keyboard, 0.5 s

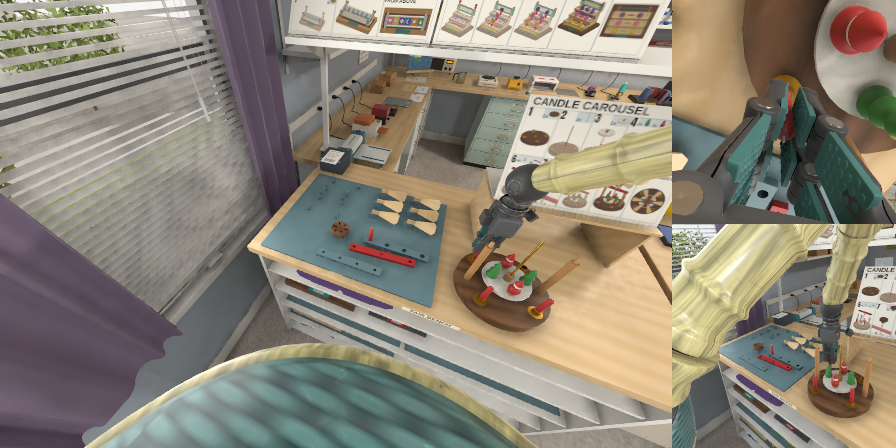R 440 555 441, 1 100 0, -26 0 -97, 8. Camera 661, 0 72 69, 100 0 0

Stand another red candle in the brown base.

> f11 x8
